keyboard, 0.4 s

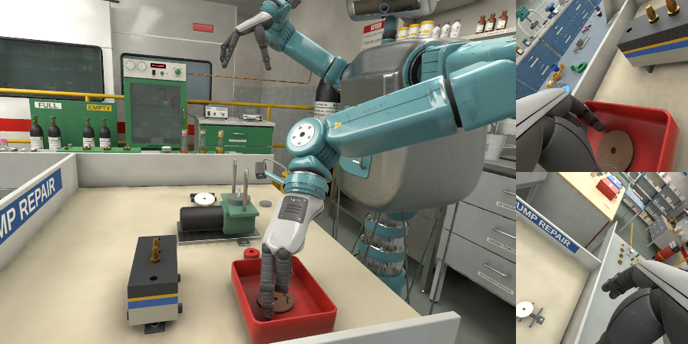R -36 -84 869, 0 100 0, -99 0 -12, 96, tips 15 -12 123, 21 106 124, 4 106 125. L 44 263 375, 0 100 0, 32 0 95, 43, tips 15 -7 124, 15 -87 126, 6 -44 67. Base. Camera 284, 2 24 97, 100 -6 0

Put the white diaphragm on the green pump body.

L> r2 z2 middle 0 0 5
